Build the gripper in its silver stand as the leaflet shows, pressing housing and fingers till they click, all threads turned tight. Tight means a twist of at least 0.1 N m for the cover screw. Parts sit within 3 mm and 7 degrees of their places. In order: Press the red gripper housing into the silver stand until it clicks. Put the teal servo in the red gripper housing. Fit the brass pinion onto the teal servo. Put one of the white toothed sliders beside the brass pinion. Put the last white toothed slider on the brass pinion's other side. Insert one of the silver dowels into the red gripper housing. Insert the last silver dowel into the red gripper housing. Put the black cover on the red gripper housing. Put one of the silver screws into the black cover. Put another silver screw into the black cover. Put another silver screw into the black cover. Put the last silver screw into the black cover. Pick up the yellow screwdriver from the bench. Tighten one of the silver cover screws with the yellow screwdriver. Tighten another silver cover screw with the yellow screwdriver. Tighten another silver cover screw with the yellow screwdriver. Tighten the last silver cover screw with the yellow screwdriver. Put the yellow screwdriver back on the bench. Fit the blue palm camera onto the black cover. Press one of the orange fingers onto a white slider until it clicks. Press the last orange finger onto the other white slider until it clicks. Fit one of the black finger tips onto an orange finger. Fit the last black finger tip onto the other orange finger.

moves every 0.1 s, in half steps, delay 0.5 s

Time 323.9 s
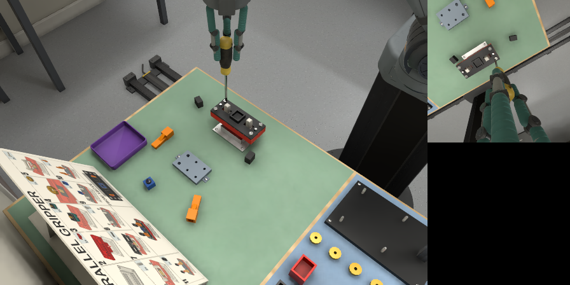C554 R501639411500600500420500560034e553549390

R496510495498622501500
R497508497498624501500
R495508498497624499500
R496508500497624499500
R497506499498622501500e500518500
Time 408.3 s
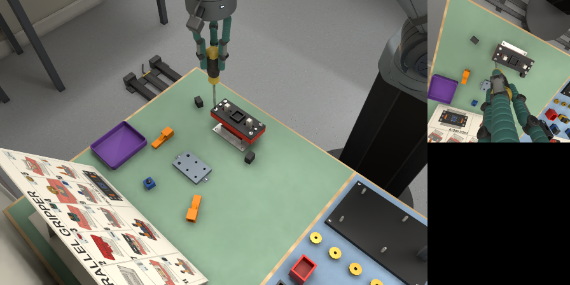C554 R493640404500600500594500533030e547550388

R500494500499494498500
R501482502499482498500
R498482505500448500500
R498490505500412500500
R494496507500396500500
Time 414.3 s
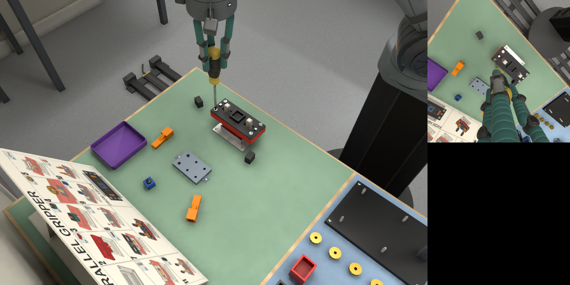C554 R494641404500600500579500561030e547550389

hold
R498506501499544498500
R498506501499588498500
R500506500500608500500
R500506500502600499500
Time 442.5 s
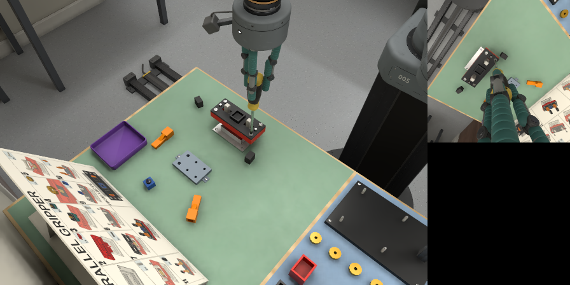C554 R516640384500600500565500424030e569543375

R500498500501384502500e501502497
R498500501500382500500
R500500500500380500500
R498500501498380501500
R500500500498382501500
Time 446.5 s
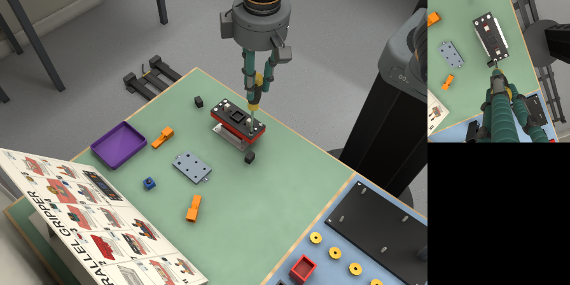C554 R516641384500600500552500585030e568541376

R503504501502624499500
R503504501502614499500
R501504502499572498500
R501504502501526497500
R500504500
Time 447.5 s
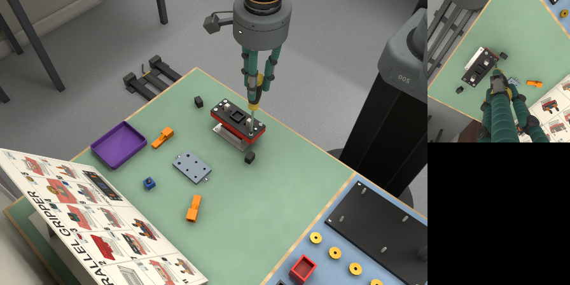C554 R517641384500600500565500424030e569543375

R500504500501606497500
R502504499501568497500
hold
hold
hold
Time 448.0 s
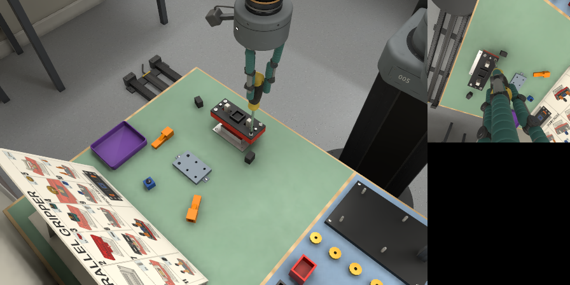C554 R517641384500600500537500407030e569543375

R501500502501496497500
R501496502501482497500
R501494502502444499500
R503496501500406500500
R500498500500388500500
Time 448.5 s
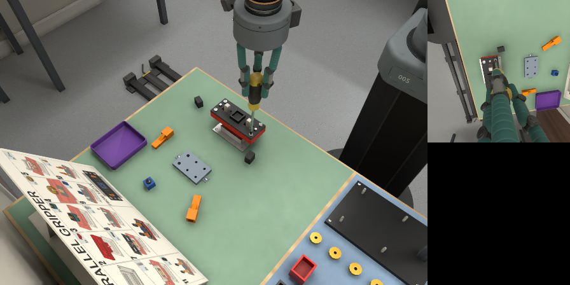C554 R517641384500600500488500401030e570544374

R498500501500384500500
R498500501500384500500
R498500501498384501500
R498502501498384501500
R500506500500398500500
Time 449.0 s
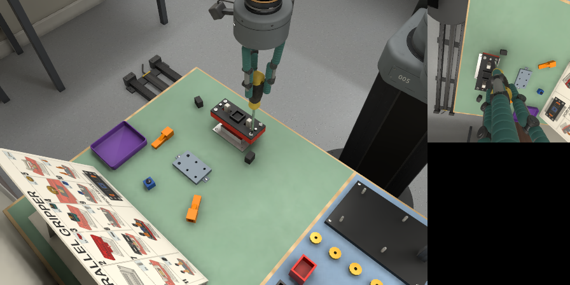C554 R517640384501600500537500407030e569543374

R500506500500468500500
R502504499500544500500
R502504499500584500500
R502504499499590498500
R500504500501590497500e500512496
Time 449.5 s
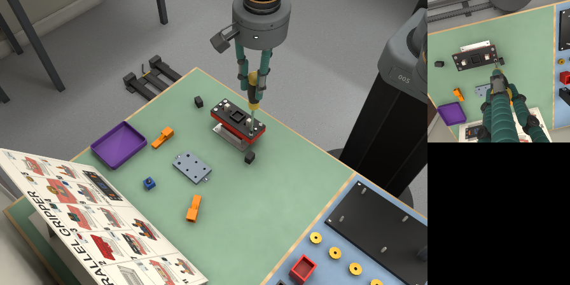C554 R516640384501600500599499488030e568542375

R500504500499586498500
R502504499502556499500
hold
hold
hold
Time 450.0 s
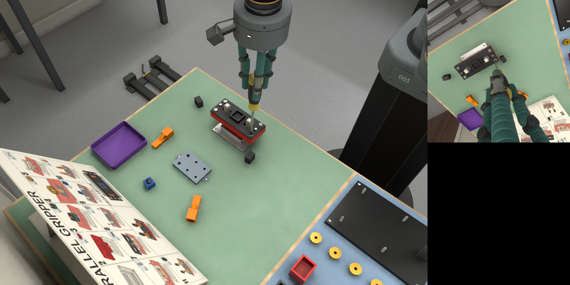C554 R517641384500600500584500445030e569542375

R500504500500544500500
R502504499500588500500
R502504499501606497500
R500504500501600497500
R500504500499564498500
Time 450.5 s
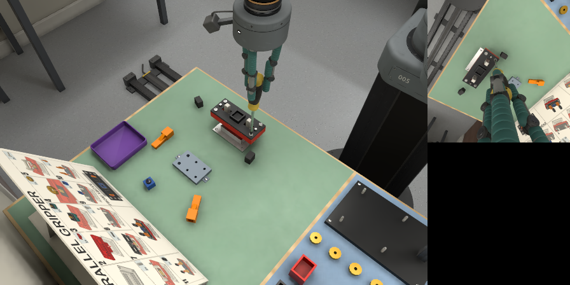C554 R517641384500600500562500421030e569544374

R503504501500526500500
hold
hold
R500500500501494497500
R500496500501482497500
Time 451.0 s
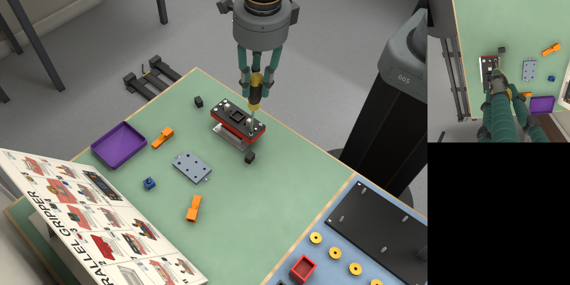C554 R517641384500600500493500400030e569544374

R500494500502444499500
R501496502500406500500
R498498501500388500500
R498500501500384500500
R500500500500384500500
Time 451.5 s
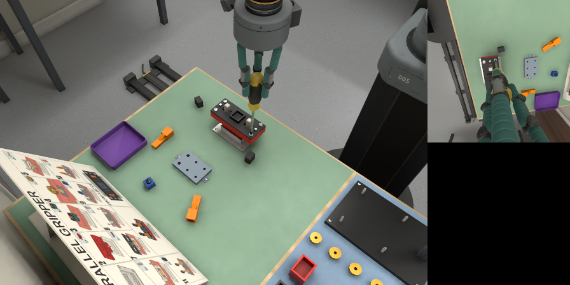C554 R517641384500600500491500400030e570544374

R500500500498384501500
R500502500498384501500
R498506501500398500500
R500506500500468500500
R502506499500544500500
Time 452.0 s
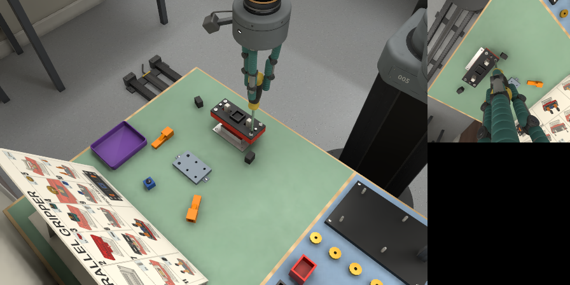C554 R517640384501600501573500431030e569543374

R502504499500582500500
R500504500499590498500
R500504500499592498500
R500504500499586498500
R502504499502554499500
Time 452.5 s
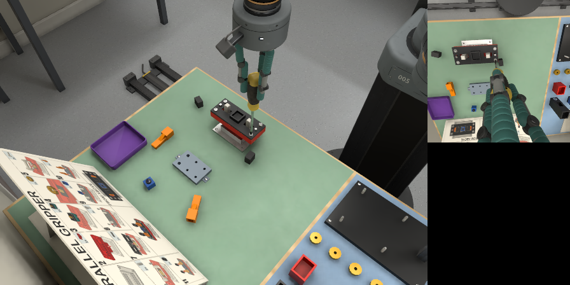C554 R516641384500600500600500490030e568542375

R500504500502522499500
hold
R501504502499504498500
hold
hold
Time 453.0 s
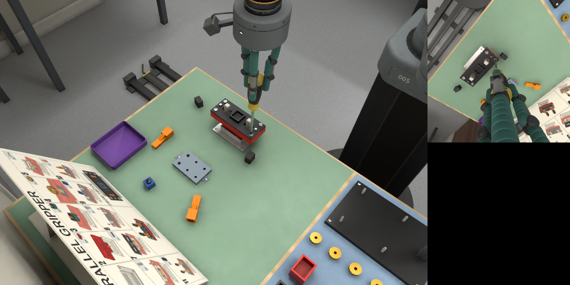C554 R517641384500600500565500424030e569543375

R502504499501552497500
R502504499501592497500
R502506499499572498500
hold
hold
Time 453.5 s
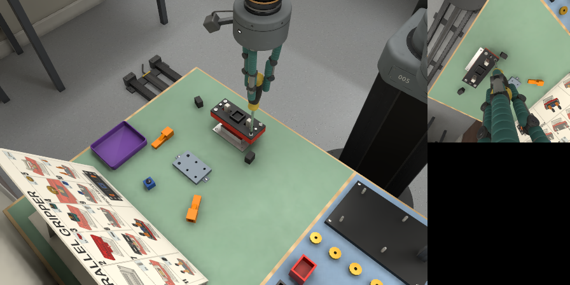C554 R517641384500600500563500422030e569543375

R500504500501506497500
hold
hold
R503504501500494500500
R503502501500484500500
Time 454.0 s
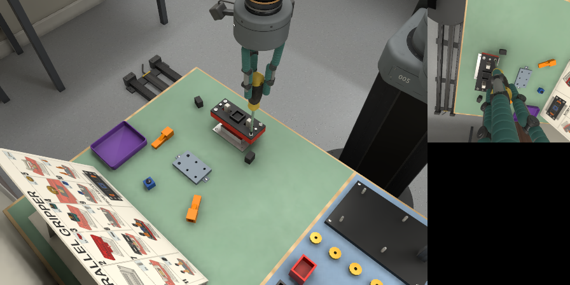C554 R517641384500600500525500403030e569543375

R500490500
R499476498501488497500
R502478499500452500500
R505490502500410500500
R510496504500390500500
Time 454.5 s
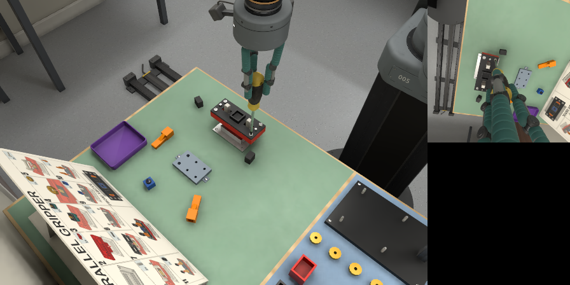C554 R517641384500600500528500404030e569543375

R516498502500386500500e518494497
R520498502498386501500e521494498
R526496504500386500500e521492498
R526496504500386500500
R526496504500384500500
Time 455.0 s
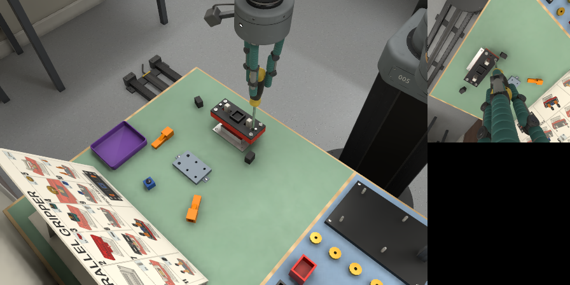C554 R518637384501600500570500428030e570542375

R526496504500384500500
R526496504500386500500
R523496503500386500500
R519498503500384500500
R513498501500386500500
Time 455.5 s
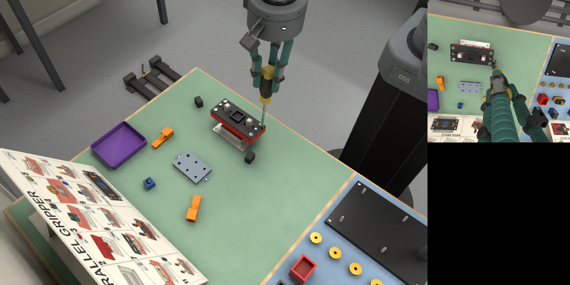C554 R523637385500600500597500526030e575540374

R509498501502394499500
R504498500502432499500
R502500499499474498500
R500500500
R498500501500500500500
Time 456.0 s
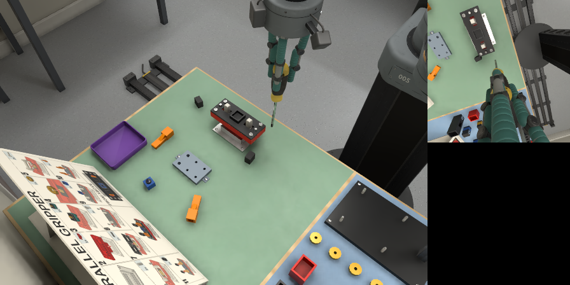C554 R530636386500600500524500597030e581537374

R498500501
R488504507500504500500
R475506517500506500500
R466508521500508500500
R467510519499508503500
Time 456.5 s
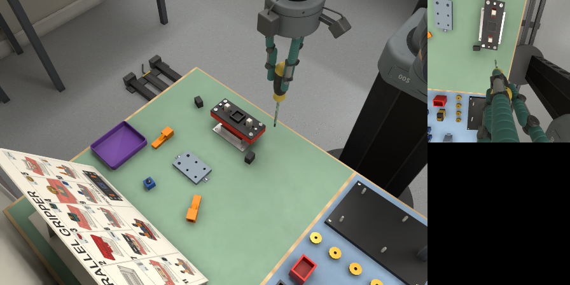C554 R530636386501600500483500599030e581536374

R481510510499508503500
R493508505501508502500
R500510500
R502514499500510500500
R498510501500548500500
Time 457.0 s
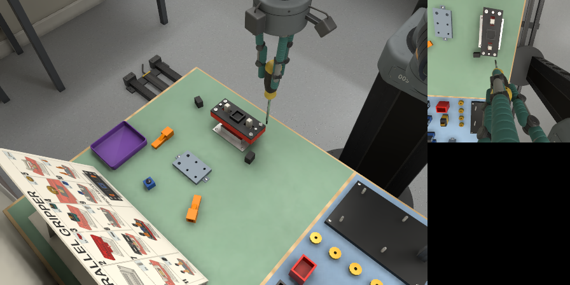C554 R525637389501600500487500599030e576538376

R498510501499592498500
R498510501499614498500
R499510503502618499500
R501510502502618499500
R499510503501618497500
